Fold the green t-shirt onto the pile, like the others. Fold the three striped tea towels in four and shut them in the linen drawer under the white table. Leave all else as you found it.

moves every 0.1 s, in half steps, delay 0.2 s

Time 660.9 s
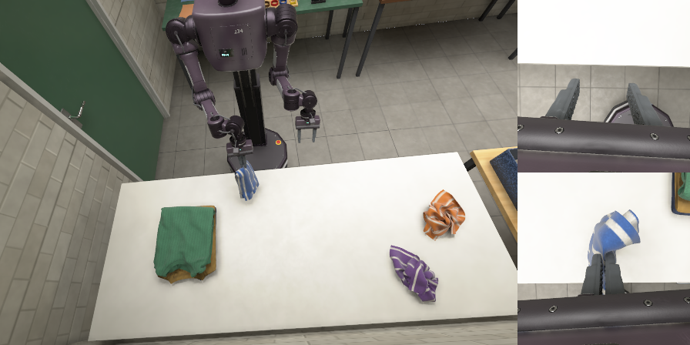C564 R465749377505593463401500488004e416724463 L541762416500591460400500500059e508734506

B497496500
B498491501
B495482502
B492472502
B489462502
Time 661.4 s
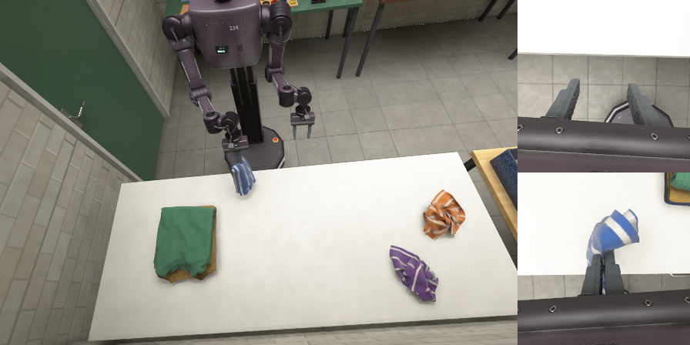C564 R459750383504593463401500487004e410724468 L535762422499592460400499500059e503734512

B487454504
B486448505
B485443505
B484439505
B483437505
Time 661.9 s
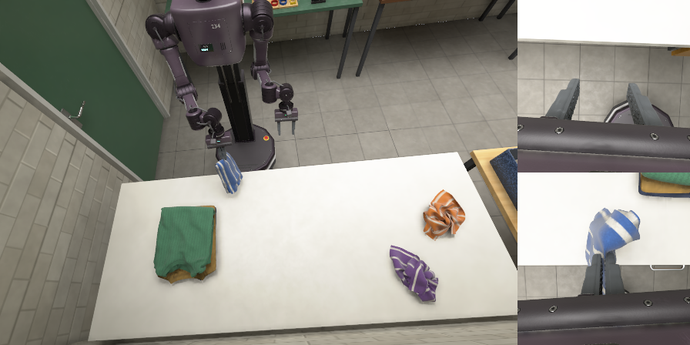C564 R441749389505593463401500486004e389724474 L516762430500591460400500499059e481734519

B483437505
B483438505
B483440505
B484444505
B486449504
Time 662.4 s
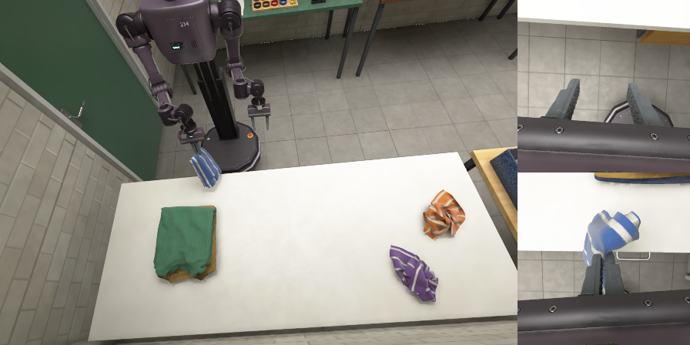C564 R406749398506593463401500484004e355724482 L480762440501592460400500497059e446734528

B488456504
B490463503
B493472502
B495482502
B498492501
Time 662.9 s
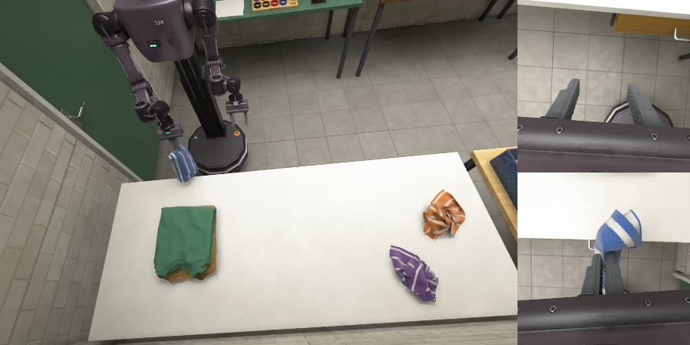C564 R380749404507593463402500483004e329724487 L454762448502592460400500495059e419734535

hold
hold
hold
hold
hold
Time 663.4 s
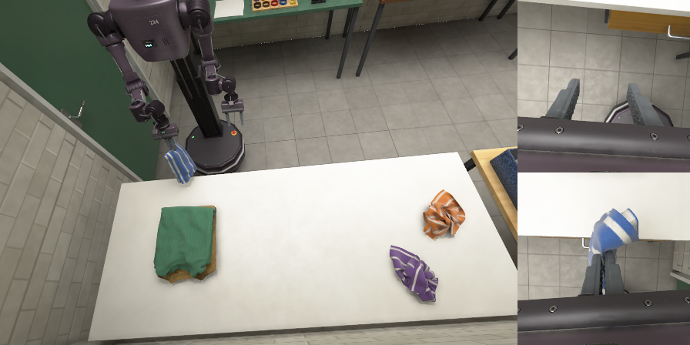C564 R377749405506593463402500482004e324724488 L450762449502592460400500495059e414734536

hold
hold
hold
hold
hold
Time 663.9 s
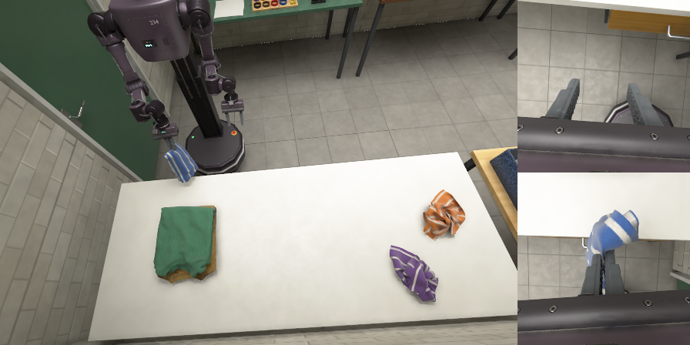C564 R376749405507593463402500482004e324724488 L450762449502592460400500495059e414734536

hold
hold
hold
hold
hold
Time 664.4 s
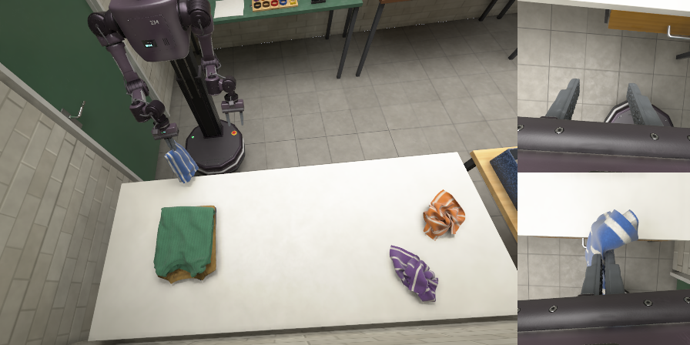C564 R376749405507593463402500482004e324724488 L450762449502592460400500495059e414734536

hold
hold
hold
hold
hold
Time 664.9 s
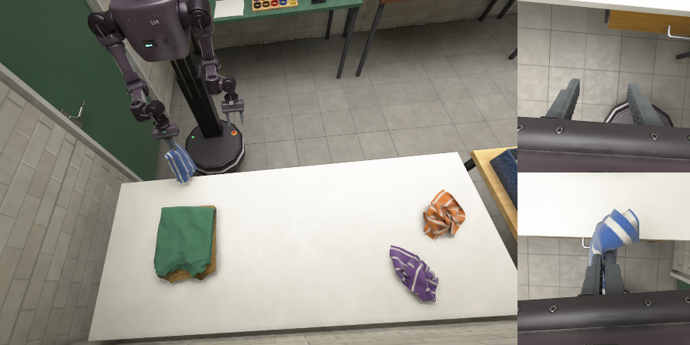C564 R376749405507593463402500482004e324724488 L450762449502592460400500495059e414734536

hold
hold
hold
hold
hold
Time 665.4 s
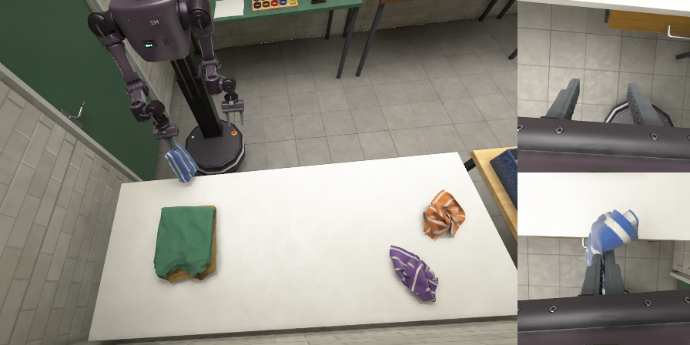C564 R376749405507593463402500482004e324724488 L450762449502592460400500495059e414734536

hold
hold
hold
hold
hold
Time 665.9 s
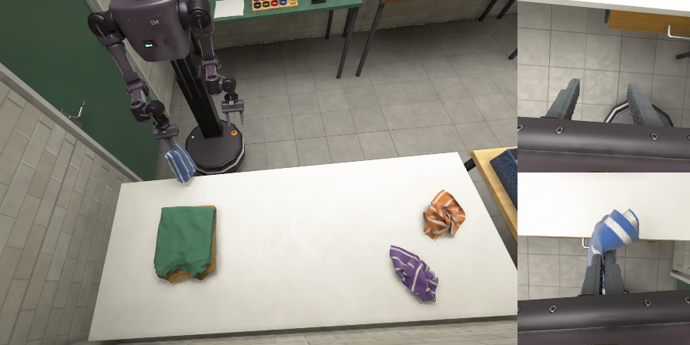C564 R376749405507593463402500482004e324724488 L450762449502592460400500495059e414734536

hold
hold
R461490515497502500500
R426484527493506498500
R413484534493506498500
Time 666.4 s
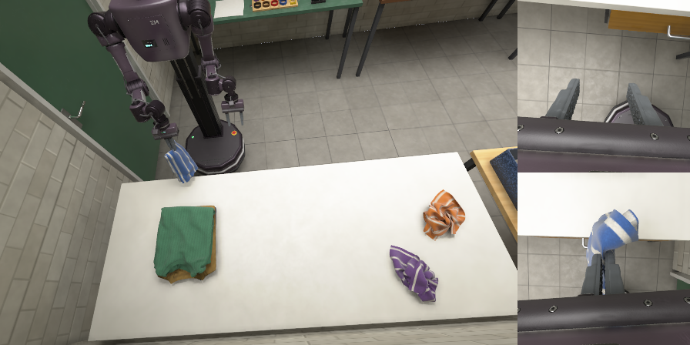C564 R376749405507593463402500482004e324724488 L450762449502592460400500495059e414734536

R412482532493506501500
R412482532493506501500
R413484531493506498500
R416484531493508498500
R415482529493508501500e499510551
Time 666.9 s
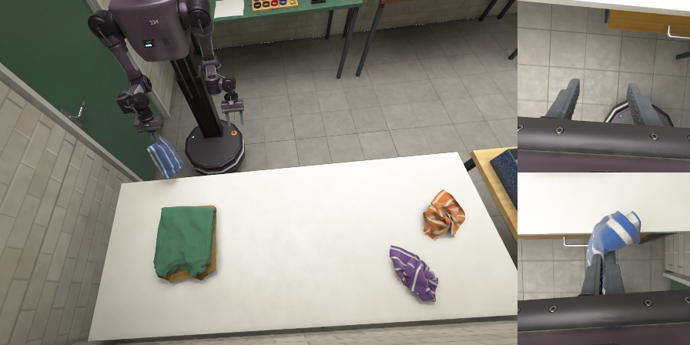C564 R354745413505590457401500487004e322731504 L450762449502592460400500495059e414734536

R413482531493506501500e495508552
R420484529494506500500e498504549
R452490519494504500500
R484496507
hold
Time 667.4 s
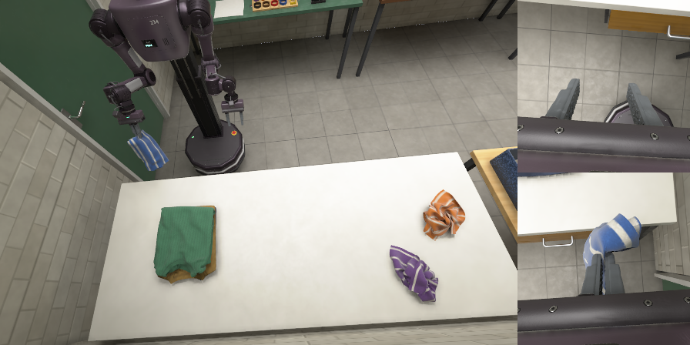C564 R331740421504587451400501493004e323734520 L450762449502592460400500495059e414734536

hold
hold
hold
hold
R501498501
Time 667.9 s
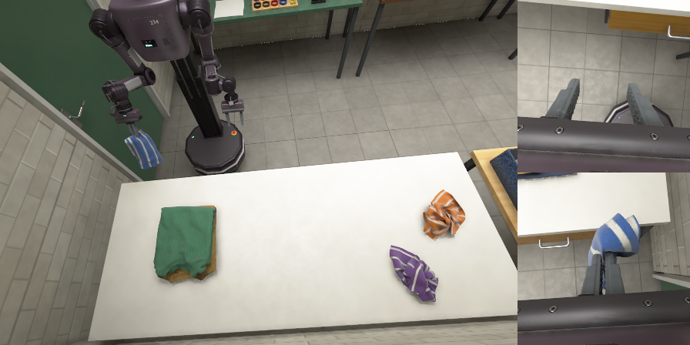C564 R329740421503586450400500494004e322734521 L450762449502592460400500495059e414734536

R501498501
hold
hold
hold
hold
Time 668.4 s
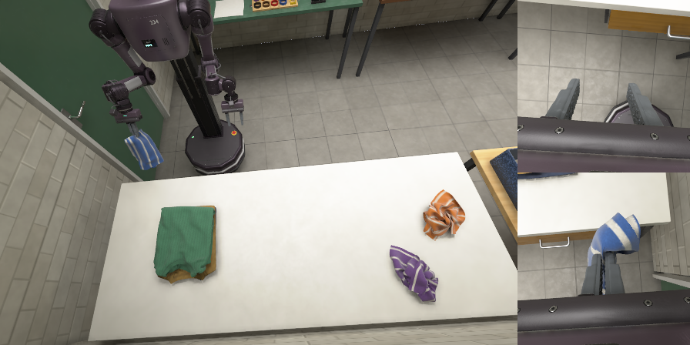C564 R329740422503586450400500494004e322734521 L450762449502592460400500495059e414734536

hold
hold
hold
hold
hold
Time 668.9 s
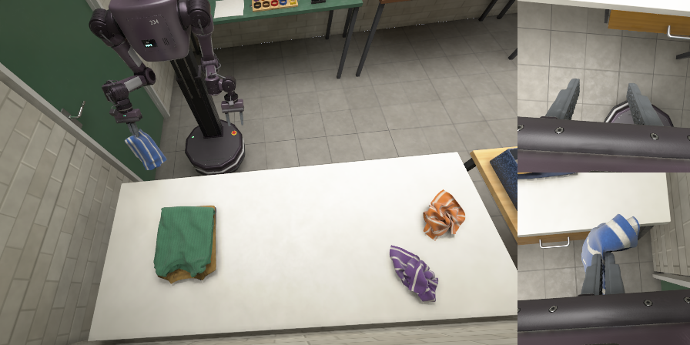C564 R329740422503586450400500494004e322734521 L450762449502592460400500495059e414734536

hold
hold
hold
hold
hold
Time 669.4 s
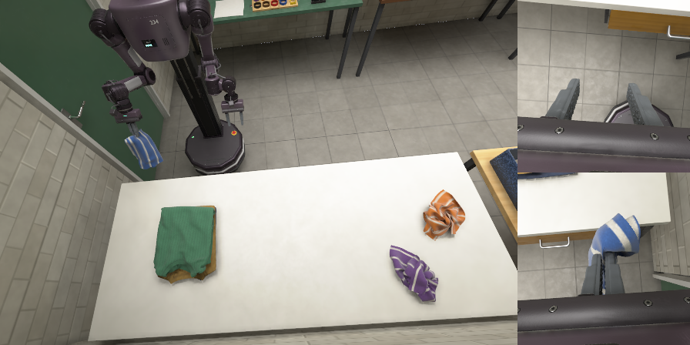C564 R329740422503586450400500494004e322734521 L450762449502592460400500495059e414734536

hold
hold
hold
hold
hold
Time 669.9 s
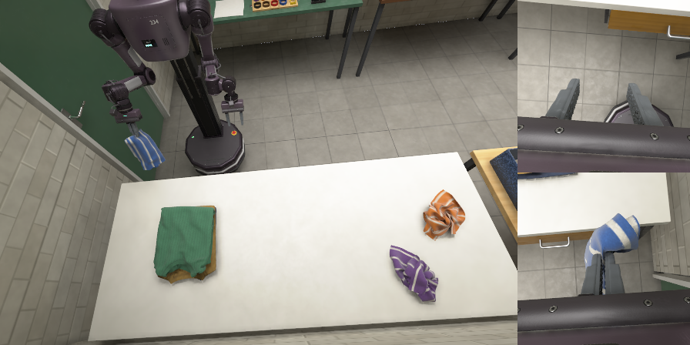C564 R329740422503586450400500494004e322734521 L450762449502592460400500495059e414734536

hold
hold
hold
hold
hold
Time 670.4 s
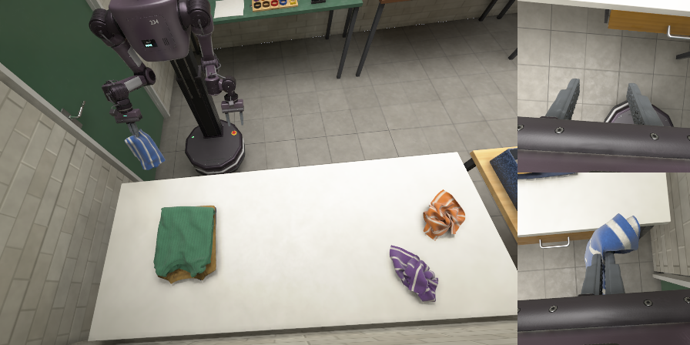C564 R329740422503586450400500494004e322734521 L450762449502592460400500495059e414734536

hold
hold
hold
hold
hold
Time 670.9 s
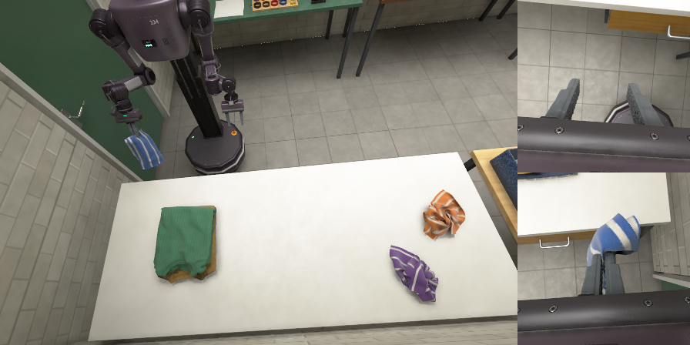C564 R329740422503586450400500494004e322734521 L450762449502592460400500495059e414734536

hold
hold
hold
hold
hold
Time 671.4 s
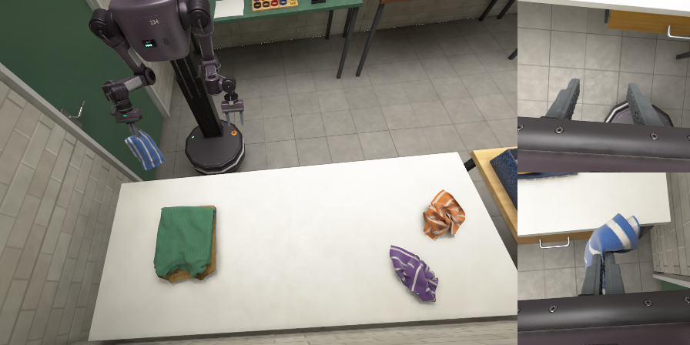C564 R329740422503586450400500494004e322734521 L450762449502592460400500495059e414734536

hold
hold
hold
hold
hold
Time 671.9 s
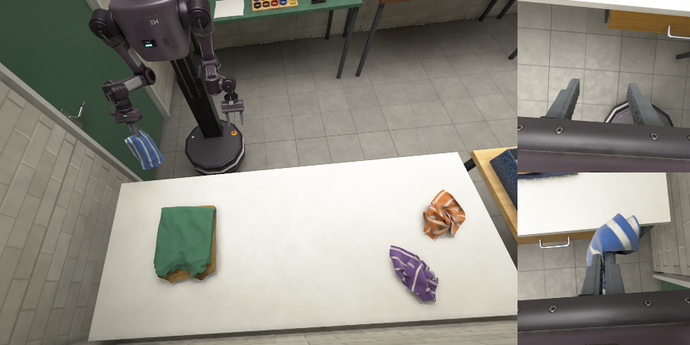C564 R329740422503586450400500494004e322734521 L450762449502592460400500495059e414734536

hold
hold
L485498495500486506500
L471498489500472511500e501500501
L468500487498470513500e494500500
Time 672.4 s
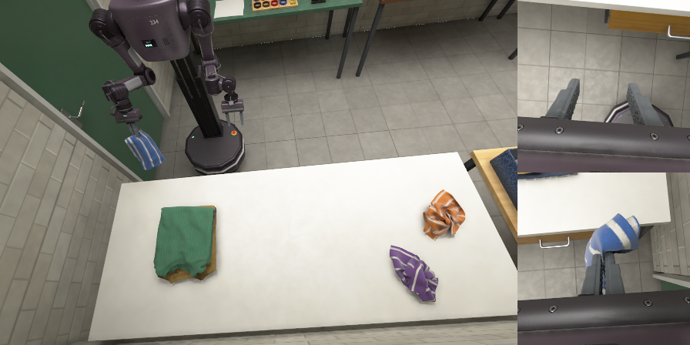C564 R329740422503586450400500494004e322734521 L450762449502592460400500495059e414734536

L465500487498470513497e500502497
L465498484498468513500e509502497
L466498485500468514495e510500496
L468498487498470516500e511502495
L468498487497470514500e513500493
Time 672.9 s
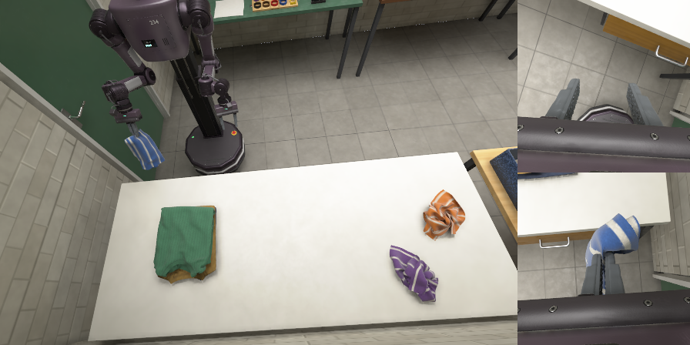C564 R329740422503586450400500494004e322734521 L441762444503591460406488467058e415734536

L465498487498468513500e519502490
L468496487498470513500e519500490
L480498491500484508500e508500503
L493498498500496503500e500498517
Le495498524
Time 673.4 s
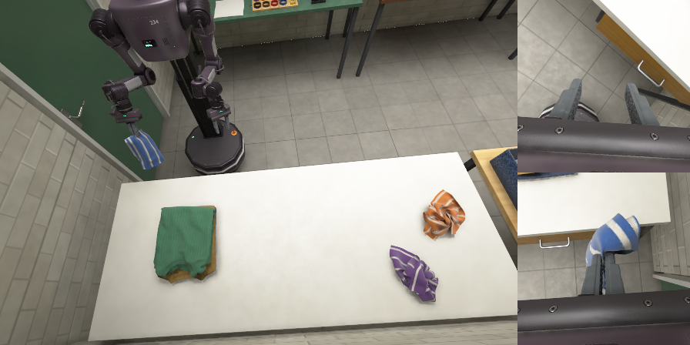C564 R329740422503586450400500494004e322734521 L432762440503591459423476441054e420735535

Le492498524
L500498503e491498522
Le491498522
Le490496521
Le491496520
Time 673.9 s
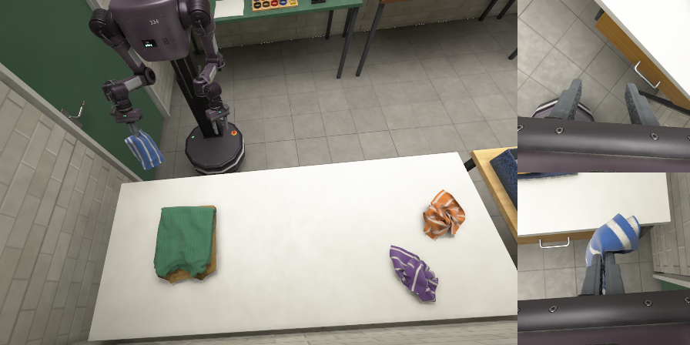C564 R329740422503586450400500494004e322734521 L432762440503592460424476440054e421734541

hold
Le491498514
hold
L496498501499496501497e494498511
L483498494498486507500e511500503
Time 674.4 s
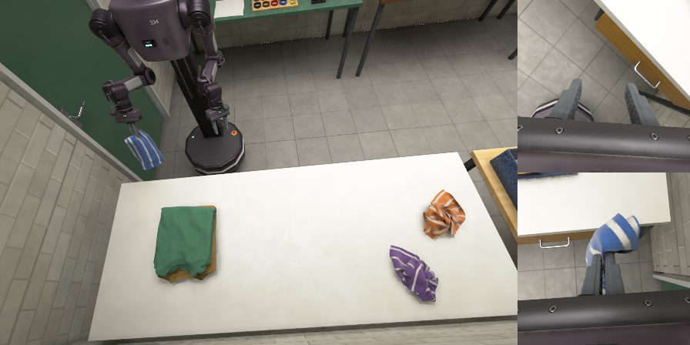C564 R329740422503586450400500494004e322734521 L431762440503591460424476440054e419733547

L471502487497476511500e523502492
L462514481493474513500e504502490
L458528476488476514500e477500494
L455532474488476514500e462500498
L454532475486476514500
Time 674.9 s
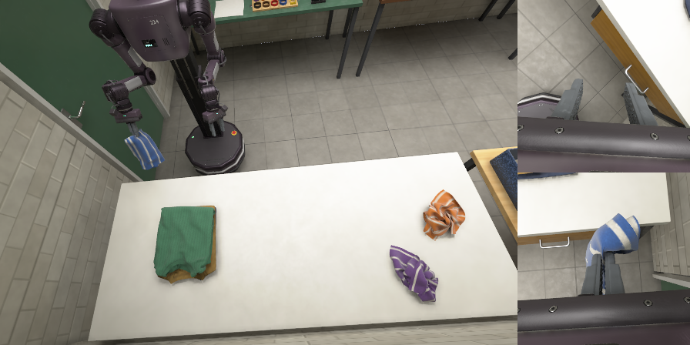C564 R329740422503586450400500494004e322734521 L426764437503591458436469430051e422733547

L454532475486478514500
L457532475487478512500e456496495
L458532474487476512500e480498494
L458532474487476512500e500502494
L458532476486478514500e509504492
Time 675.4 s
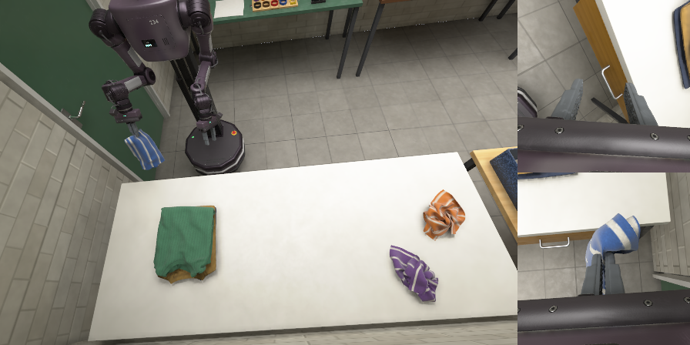C564 R329740422503586450400500494004e322734521 L414773429502585447458453422051e410732547

L458536476484478512496e507504490
L452552476480482514500e495500491
L447566476476484515493e497500491
L444572479473484515500e498502483
L447574479473486515497e499504470
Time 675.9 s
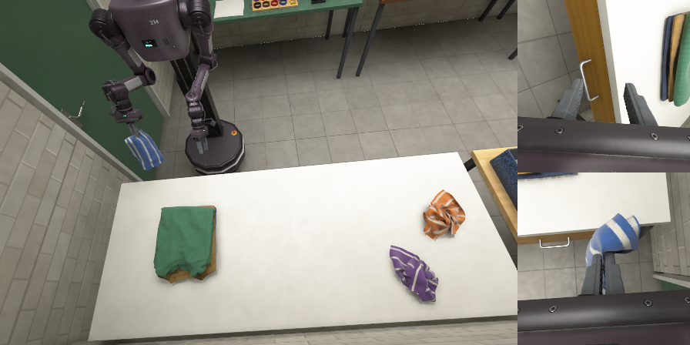C564 R329740422503586450400500494004e322734521 L401785421504577436482437424050e410733544

L447576479473486515500e501506455
L451566481474486514500e501506443
L473536490e501504463
L494510500e502500487
hold
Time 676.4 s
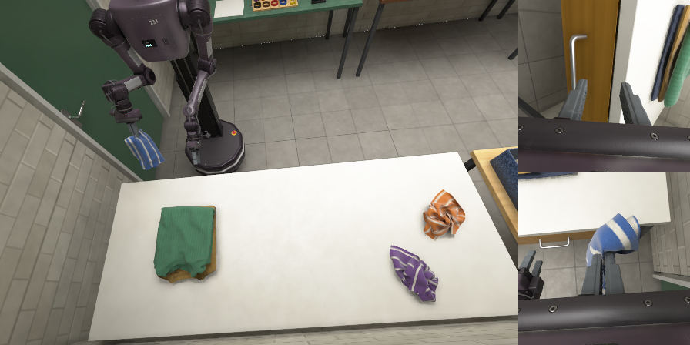C564 R329740422503586450400500494004e322734521 L387803415505561421501421439041e410734535

hold
L501498501499500501500
hold
R501502501 L500502500
R501512501e504514496 L501514501e499514496
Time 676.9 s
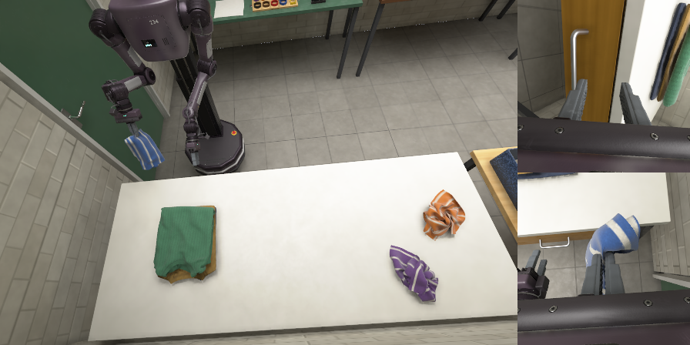C564 R329740422503586450400500494004e322734521 L385806414505557418504418443041e410734534

R500528503e507532496 L500528503e499532499
R500542503e499542499 L500542503e499542496
R501548501e486544500 L500548500e497542491
R501546501e486542500 L500546500e499540493
R500540503e496540498 L501538501e500540497
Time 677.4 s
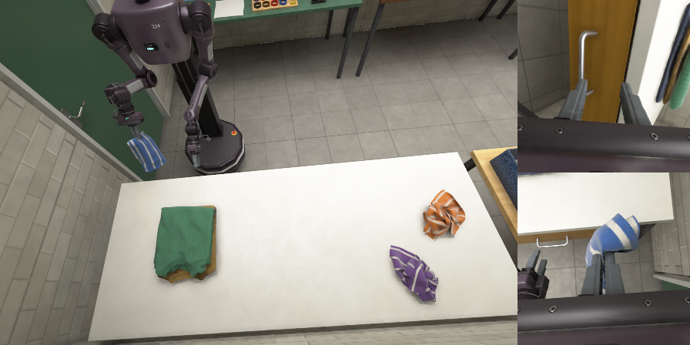C564 R329746422503586450400500494004e321740521 L385813414505557418504418443041e410740533

R500530503e510538496 L500530503e501540501
R500516503e519528493 L501518504e501532504
Re511512495 L501504501
hold
R501498501
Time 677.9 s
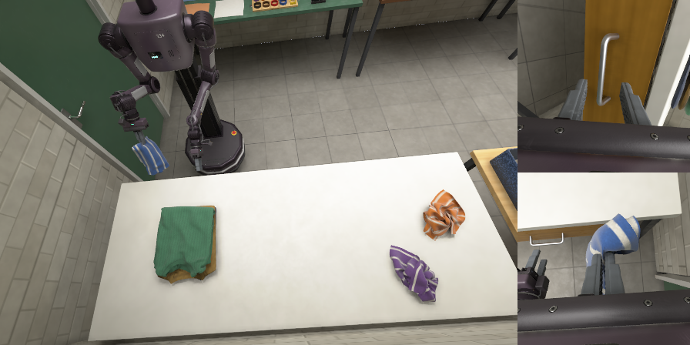C564 R329757422503586450400500494004e322750521 L385823414505557418504418443041e410750534

hold
hold
hold
hold
hold
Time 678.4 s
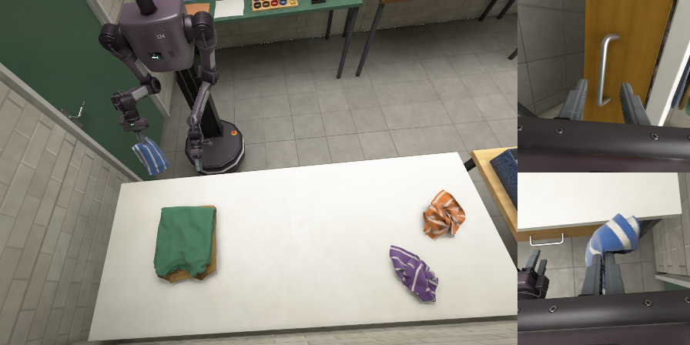C564 R329756421503586450400500494004e322750521 L385823414505557418504418443041e410750533

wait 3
L496526476500500500492e500500453
L494548450e503496408
L498540452e506492414
L503524469501500499500e505492442
L503516480e502492453
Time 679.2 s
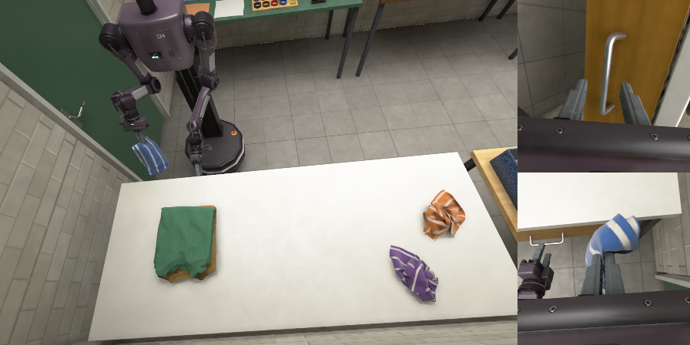C564 R329756422503586450400500494004e322750521 L384829407505557418504418443035e410750523

L502512482e500490456
L502508490e499492470
L500502497
L501498501500500500497
hold
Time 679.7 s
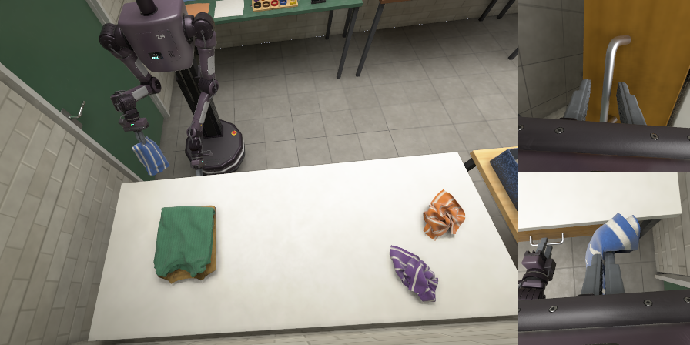C564 R329756422503586450400500494004e322750521 L385834402505558419503418442033e411748511

hold
hold
hold
hold
hold
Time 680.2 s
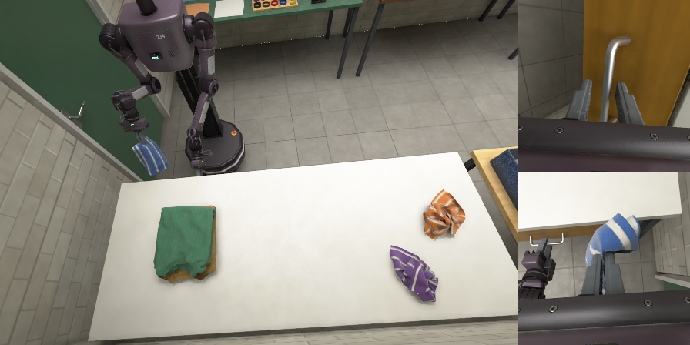C564 R329756422503586450400500494004e322750521 L385833402505558418503418442030e411748511

hold
hold
L504498502
hold
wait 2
L500500503500500500492
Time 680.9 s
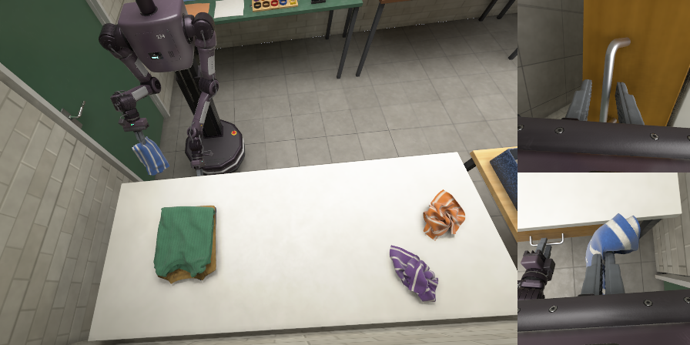C564 R329756421503586450400500494004e322750521 L385833402506558418503418442030e411748511

hold
L500498500
hold
hold
L501498501500500500492
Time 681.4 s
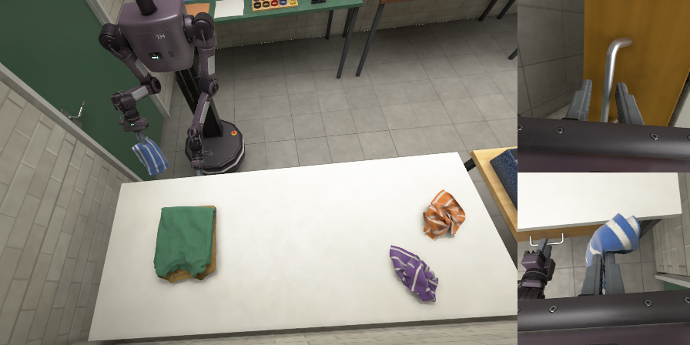C564 R329756422503586450400500494004e322750521 L385834402506558419503418442030e411748511

hold
L501500504500500500494
hold
L501504507500502500496
hold
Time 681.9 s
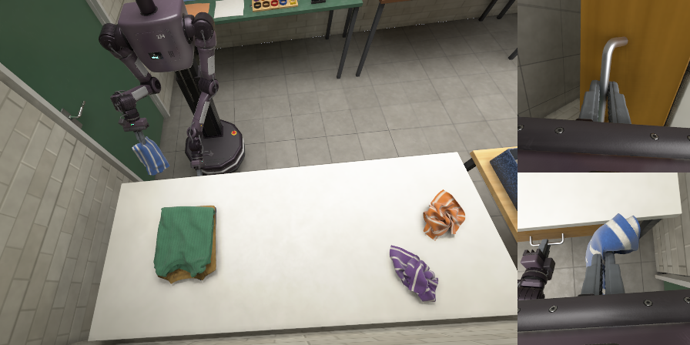C564 R329756422503586450400500494004e322750521 L385833401506557418504418443010e411748511

hold
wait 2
L501504510
L500504514
L500504517
L501504518
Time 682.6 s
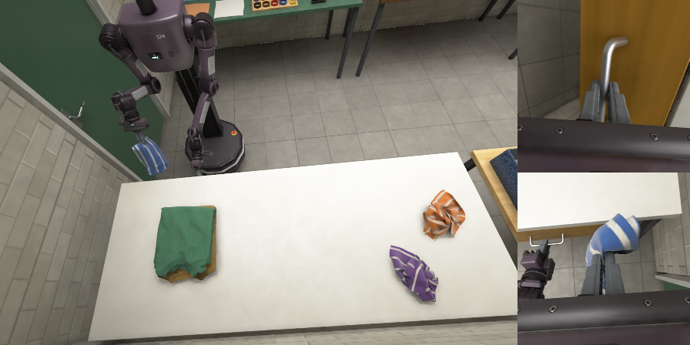C564 R329756421503586450400500494004e322750521 L385833401505557418504418443010e411748511

L501504518
L500504517
L500504517
L501504518
L501504516
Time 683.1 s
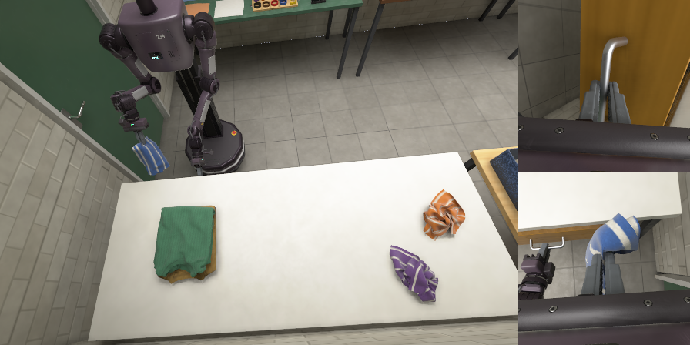C564 R329756422503586450400500494004e322750521 L385833404505557418504418443010e412749514

hold
hold
hold
L500504511
L500504523
L499504537
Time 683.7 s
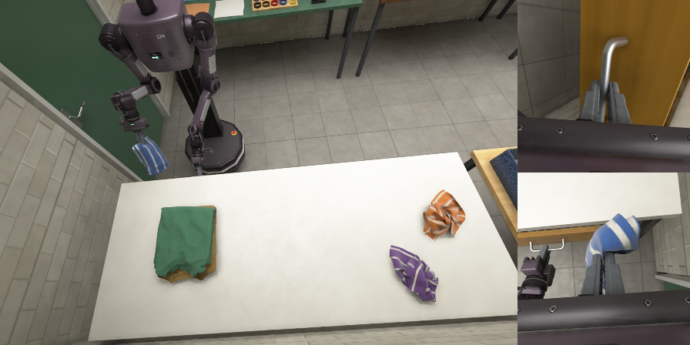C564 R329756422503586450400500494004e322750521 L385833406505557418504418443010e412749516

L498504549
L497504558501500499500
L497504564
L497504566
L497504569
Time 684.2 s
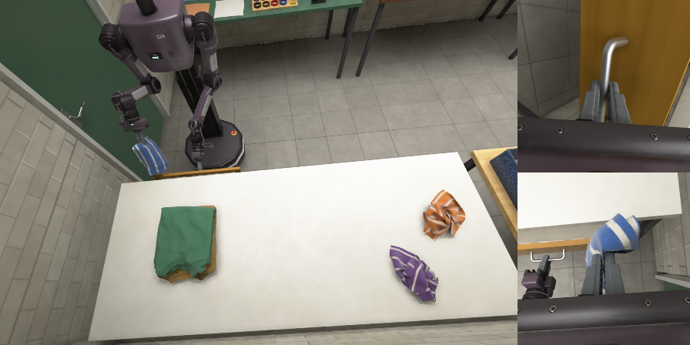C564 R329756421503586450400500494004e322750521 L384833415505557418504418443010e414751525

L497504569
L497504566
L497504566
L496504568
L497504566
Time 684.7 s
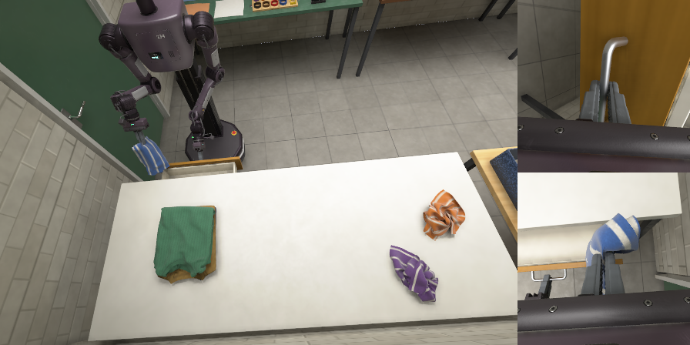C564 R329756422503586450400500494004e322750521 L383833434505557418504418443010e417751540

L497504564
L497504558
L498504549
L499504542
L499504537
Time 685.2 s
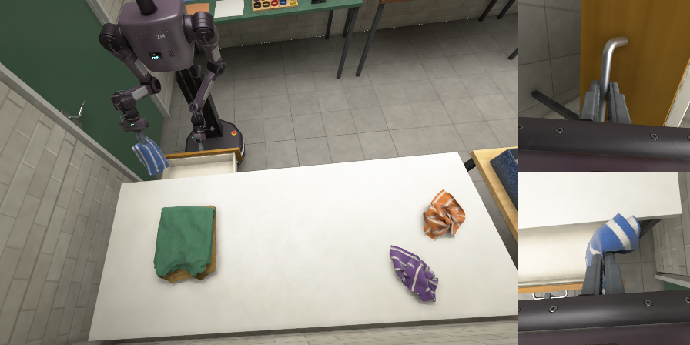C564 R329756422503586450400500494004e322750521 L382833450505557418504418443010e419748551

L499504528
hold
hold
hold
Le506502494
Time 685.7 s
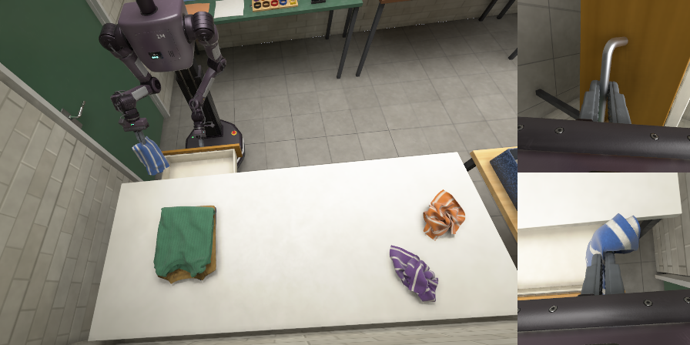C564 R329756422503586450400500494004e322750521 L382833456505557418504418443010e419747556

Le514504486
Le519506482
L500504506
L501504510e511502495
L500504514
